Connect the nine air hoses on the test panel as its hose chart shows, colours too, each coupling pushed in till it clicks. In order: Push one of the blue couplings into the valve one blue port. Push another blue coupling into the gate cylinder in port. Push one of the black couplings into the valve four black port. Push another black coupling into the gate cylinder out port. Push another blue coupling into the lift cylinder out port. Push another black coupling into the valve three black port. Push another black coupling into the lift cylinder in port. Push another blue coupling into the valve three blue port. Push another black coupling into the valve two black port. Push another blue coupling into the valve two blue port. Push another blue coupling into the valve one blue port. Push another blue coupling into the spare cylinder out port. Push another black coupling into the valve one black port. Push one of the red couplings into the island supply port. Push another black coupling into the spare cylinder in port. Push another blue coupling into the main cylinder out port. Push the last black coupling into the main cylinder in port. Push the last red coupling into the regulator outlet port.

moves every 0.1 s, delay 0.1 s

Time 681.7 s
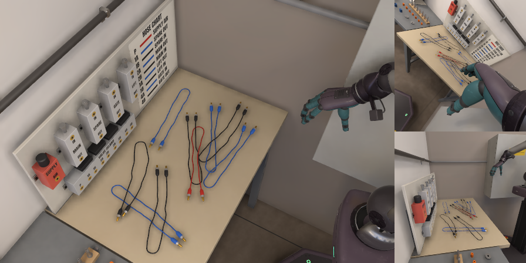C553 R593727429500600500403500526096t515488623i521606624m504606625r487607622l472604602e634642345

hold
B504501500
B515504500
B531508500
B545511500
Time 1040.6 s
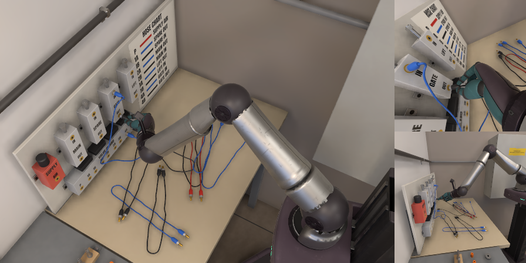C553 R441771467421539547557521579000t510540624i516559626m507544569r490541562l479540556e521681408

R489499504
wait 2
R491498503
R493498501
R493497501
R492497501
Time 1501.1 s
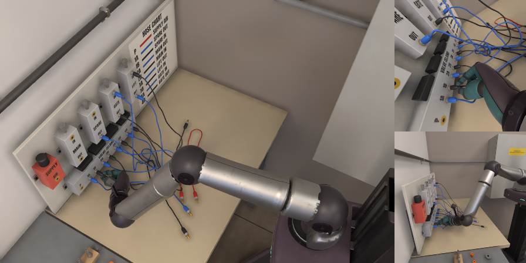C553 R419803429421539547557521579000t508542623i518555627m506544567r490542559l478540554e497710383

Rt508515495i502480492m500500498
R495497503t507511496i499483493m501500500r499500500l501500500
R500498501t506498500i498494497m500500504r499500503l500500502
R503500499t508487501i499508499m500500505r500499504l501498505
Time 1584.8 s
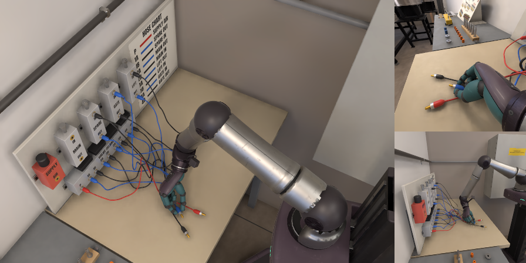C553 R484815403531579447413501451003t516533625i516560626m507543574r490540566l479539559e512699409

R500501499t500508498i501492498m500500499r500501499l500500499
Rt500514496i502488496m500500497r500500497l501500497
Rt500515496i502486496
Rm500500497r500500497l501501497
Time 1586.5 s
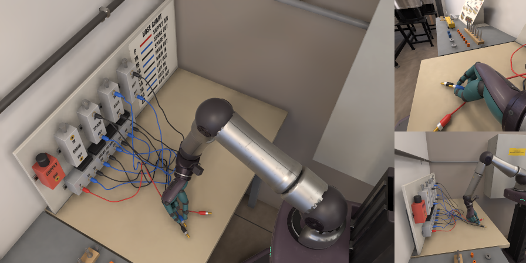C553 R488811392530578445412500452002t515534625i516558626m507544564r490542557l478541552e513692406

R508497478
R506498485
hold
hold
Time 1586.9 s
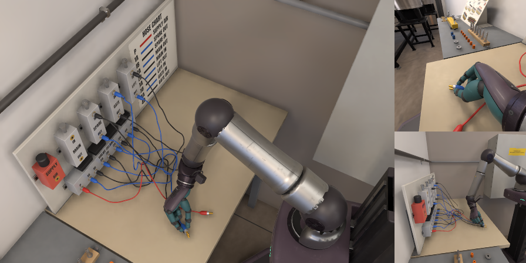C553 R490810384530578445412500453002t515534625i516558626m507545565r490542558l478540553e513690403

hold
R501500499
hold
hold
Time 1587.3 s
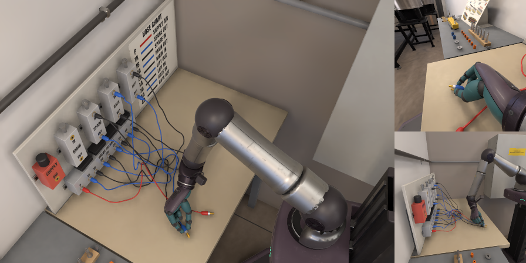C553 R490810384530578445412500453002t515534625i516558626m507545565r490542558l478540553e513689403

hold
hold
hold
hold
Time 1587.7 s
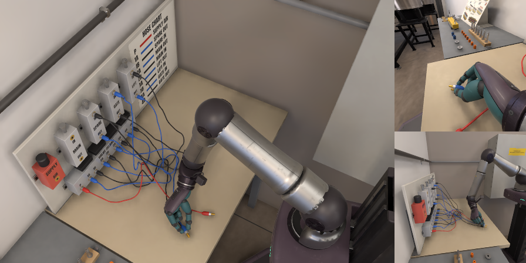C553 R490810384530578445412500453002t515534625i516558626m507545565r490542558l478540553e513689403

hold
hold
hold
hold
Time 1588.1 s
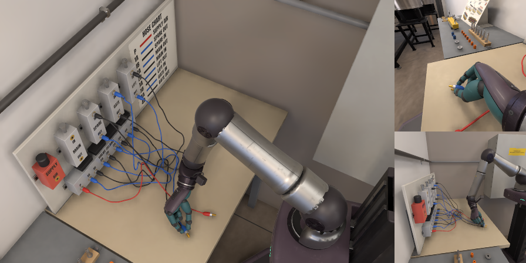C553 R490810384530578445412500453002t515534625i516558626m507545565r490542558l478540553e513689403

hold
hold
hold
hold
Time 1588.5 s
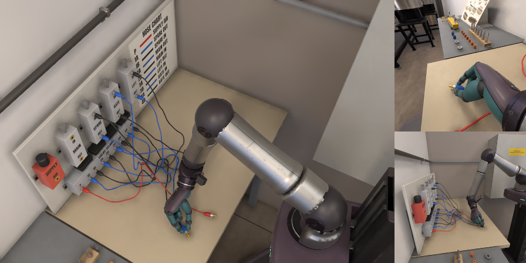C553 R490810384530578445412500453002t515534625i516558626m507545565r490542558l478540553e513689403

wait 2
R501500500i501493498m500500501r500500501l501500501
R501502500t500506498i501494498m500499502
R501503500r500499502l501500501
R501504500l500500501
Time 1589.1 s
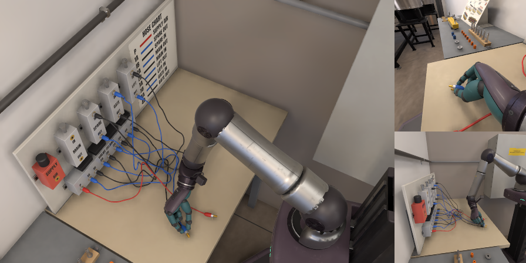C553 R490810384530578445412501453002t515534625i516558626m507544566r490542559l479540554e513690403

R501504500
R501504500
R501504500
R501504500t500506499m500500501
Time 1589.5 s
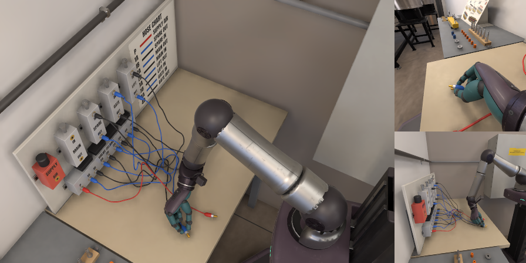C553 R490812384530578445412500453002t515534624i516558626m507544567r490541560l478540554e512691403

Ri501495499r500500501l501500501
Rm500500501
Rm499500501
Rt498505499
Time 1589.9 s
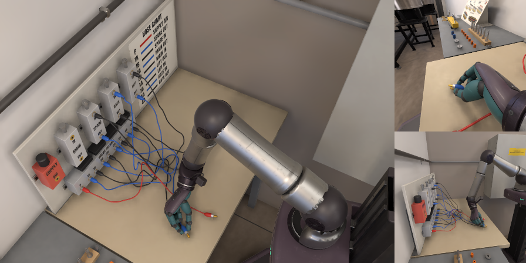C553 R490812384530578445412500453002t516534625i516559626m507544568r490541561l479540555e512691404

Rm500500501
Rr500500501l500500501
hold
hold
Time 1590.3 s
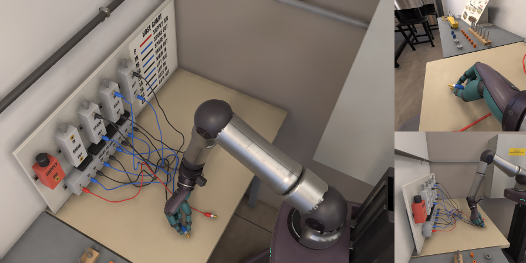C553 R490812384530578445412500453002t516534625i516559626m506543569r490541561l479540556e512691404

R502500500
R501498500500501500500t499509497i501490497
R500490501499504500500t500514495i502485494m500500499r500500498l500500499
R498482501498508500500t501518494i503482493m500500497r500500497l500500498
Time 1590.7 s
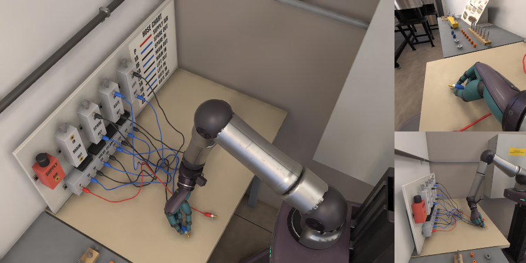C553 R490812384530578445412500453002t516534625i516559626m507543569r490541562l479540556e512691404

R496474503497514500500t501513496i502487495
R494470504496520499500t500510497i501492497m500500497r500500497l501501498
R492471505495524499500m500501498r500501498l501501498
R491472505495526499500t501510497m500501498l500501498
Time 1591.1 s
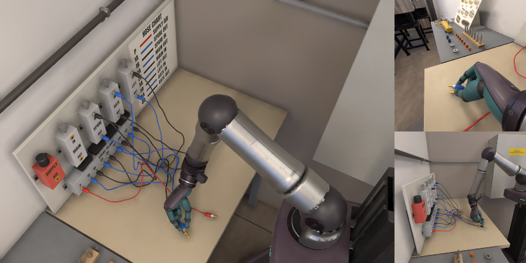C553 R489806384523576440407500464002t515534625i516558626m507544566r490541559l478540554e515686404

R490474505495527499500
R490475505495527499500
R490476505495527500500
R490477504495527500500
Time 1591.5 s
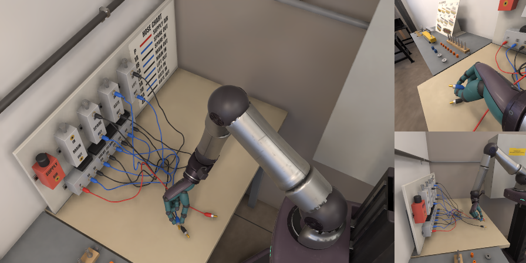C553 R485797386506573432400500491002t514535625i516559626m507545565r490542558l478541552e521678404

R489478504495527501500
R488478504495527501500
R488479504496527501500
R487479504496528501500
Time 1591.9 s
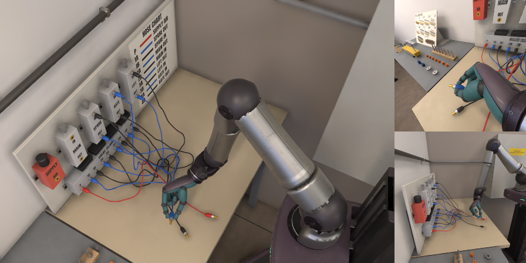C553 R480790387485569429402500520002t514535625i516559626m507545565r490542558l478541552e526672403

R487480504497528501500
R486481504497528501500
R486482504498527501500
R485483504498527502500
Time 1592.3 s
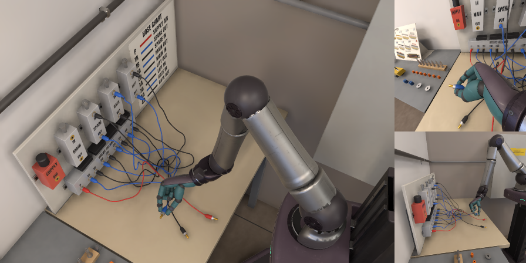C553 R475784388464566434412500547002t514535625i516559626m507545565r490542558l478541552e530667400

R485484505499527501500t502510497i501490497r499500499
R484485505499528501500
R482485505500528501500t503512497i502488497m500500499r500501499
R481486506500528501500t502513496i502487496r500501499l500500499
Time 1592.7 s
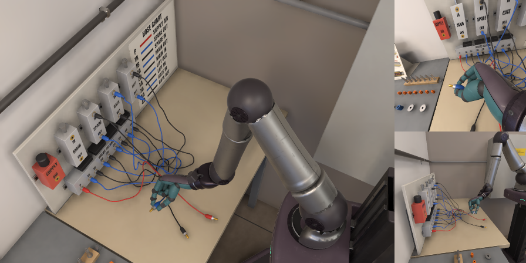C553 R469779390446564445429500570002t515535625i516559626m507545565r490542557l478541552e530662393

R480487506500528500500t502515496i502485495m500500499
R480488507500528499500t502516495i503484494
R478488508501528499500t502518494i503482493
R478489509501528499500
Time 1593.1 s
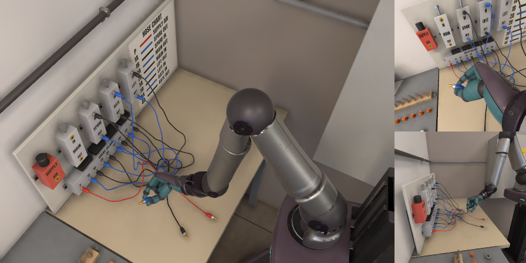C553 R462775393432564463453500588002t515535625i516558626m507545563r490543556l478541551e529659382

R476490510501528498500r500500499
R475491511501528497500
R473491512500528497500
R472492513500528496500
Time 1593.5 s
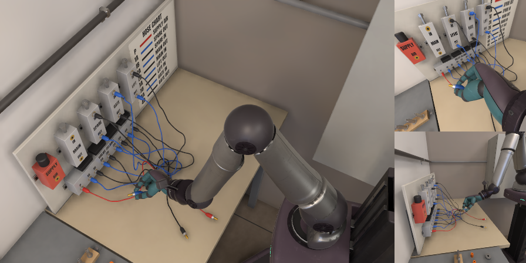C553 R455772397426566485480500598001t515535625i516558626m507545563r490543556l478541551e527658370

R470492515500528495500
R467493516500527495500
R465494519499527494500
R462496522498527493500
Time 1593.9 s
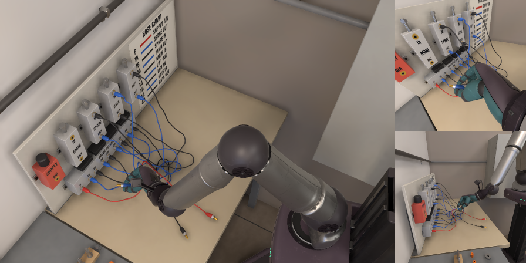C553 R446770402428569507509499600001t515535625i516558626m507545563r490543556l478541551e524661359

R458498526497527492500t502513496i502487496m500501499
R454500530496526491500t502509497i501491497
R452502533495523491500m499500500r500500501
R452503533495519493500t502510497i502490497m500499501
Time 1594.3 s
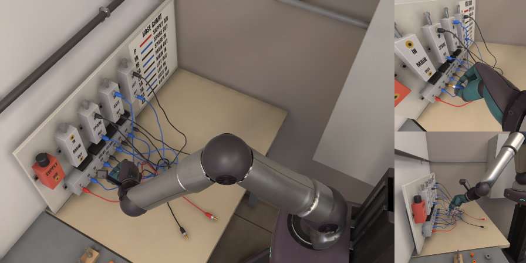C553 R433769410438574525537499593002t515535625i516559626m507545563r490543556l478541551e516669361

R460503529496513495500t502512496i502489496
R469503523t502514496i502487496
R481501514t502515495i502485495m500500499r500500499
R491500507499501500500t502516495i503484494
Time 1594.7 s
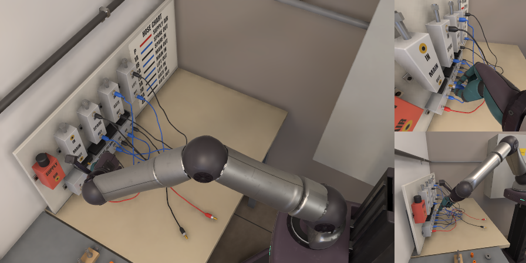C553 R419771419448579532552500585002t515535625i516558626m507545564r490543557l478541551e506682369

R497499503t501511497i502488496
Rt501509498i501491497
Rm500500501r500500501
Rt502510497l501500501
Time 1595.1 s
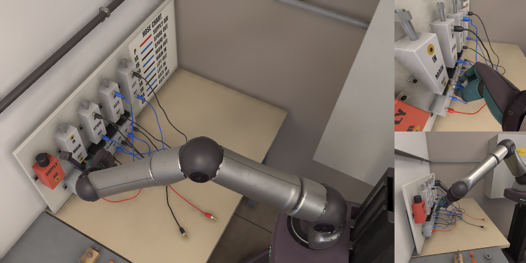C553 R417771421449580532553500585002t515534625i516558626m507545563r490543556l478541551e505684370

hold
hold
hold
hold
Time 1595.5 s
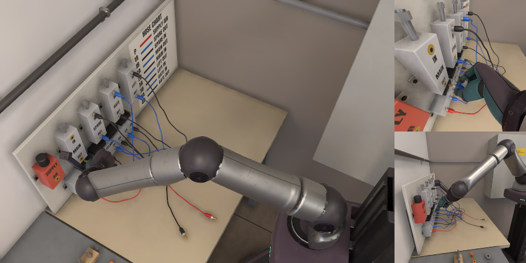C553 R417771421449580531553500585002t515535625i516559626m507545564r490543557l478541552e505684370

hold
hold
hold
hold
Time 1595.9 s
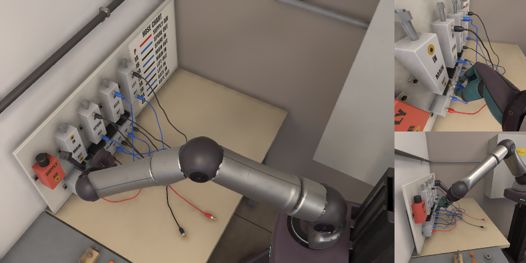C553 R417771421449580531553500585002t515535625i516559626m507545564r490543557l478541552e505684370

hold
hold
hold
hold
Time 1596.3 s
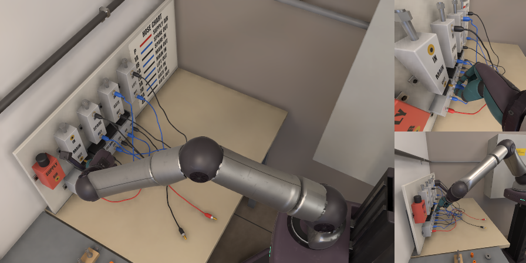C553 R417771421449580531553500585002t515535625i516559626m507545564r490543557l478541552e505684370

hold
hold
hold
hold
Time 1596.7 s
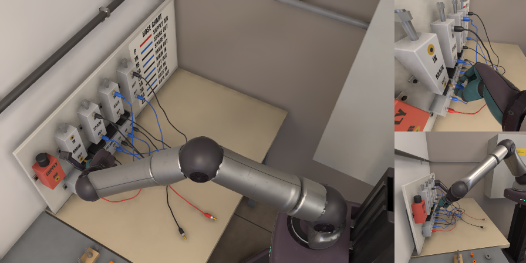C553 R417771421449580531553500585002t515535625i516559626m507545564r490543557l478541552e505684370

hold
hold
hold
Rt500509497m500500501
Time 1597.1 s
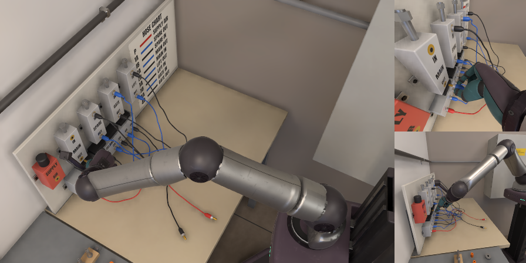C553 R417771421449580531553500585002t516535625i516559626m507545564r490543557l478541552e505684370

hold
hold
hold
hold
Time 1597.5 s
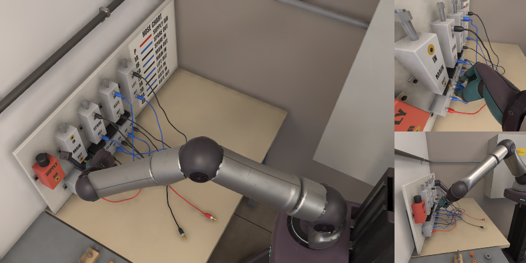C553 R417771421449580531553500585002t515535624i516559626m507545564r490543557l478541552e505684370

hold
hold
hold
hold
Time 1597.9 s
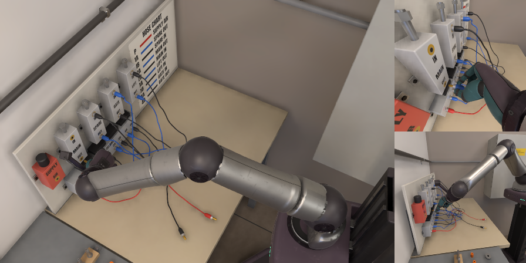C553 R417771421449580531553500585002t514535624i516559626m507545564r490543557l478541552e505684370

hold
hold
hold
hold
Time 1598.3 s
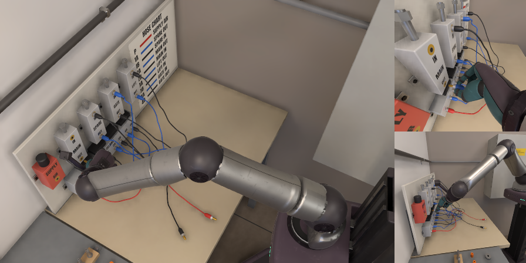C553 R417771421449580531553500585002t514535624i516559626m507545564r490543557l478541552e505684370

hold
hold
hold
hold
